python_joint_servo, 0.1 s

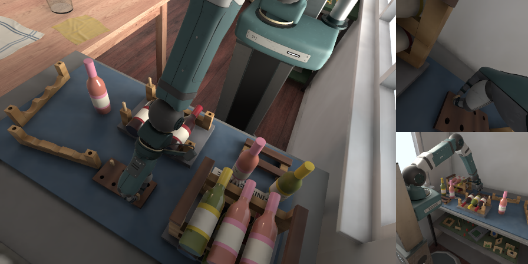R joints 8 60 90 -8 0, 703 -73 853, 4 -1 -100, 99 -14 4, 0, tips 15 37 124, 16 57 126, 7 44 67. Torso joints 718. Base. Camera 839 97 1427, -56 -19 -81, -49 86 13
arm.servo_j([0.137, 1.040, 1.563, -0.147, -0.001])
arm.gripper.move(0.000)
arm.move_thumb(0.015, 0.037, 0.124)
arm.move_index(0.016, 0.057, 0.126)
arm.move_middle(0.007, 0.044, 0.067)
torso.move(0.718)
base.move(0.000, 0.000, 0.000)

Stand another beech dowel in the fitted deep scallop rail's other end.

arm.servo_j([0.133, 0.973, 1.635, -0.153, 0.002])
arm.move_thumb(0.016, 0.042, 0.123)
arm.move_index(0.017, 0.051, 0.124)
arm.move_middle(0.007, 0.045, 0.067)
